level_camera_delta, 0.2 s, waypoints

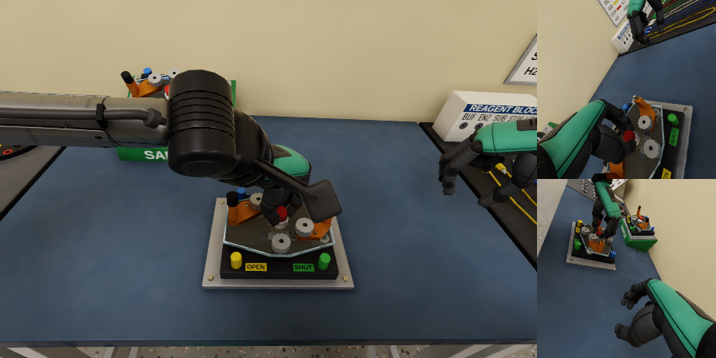R 320 272 278, -1 100 0, -82 -1 57, 33, tips 15 23 124, 23 71 125, 7 71 125, -10 40 66, -21 39 60. L 36 303 252, 1 100 3, -64 3 -77, 13, tips 16 -32 124, 23 -59 125, 6 -61 125, -10 -43 56, -22 -42 51. Base. Head -16 32. Camera 379, 4 69 73, 100 -6 0

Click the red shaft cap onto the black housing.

R500501501500500500501t500500500i500499500r500500500l500500500 L500510500500500500487t503474490i498513495m500512495r499501500l500500500 B500500500 E499500
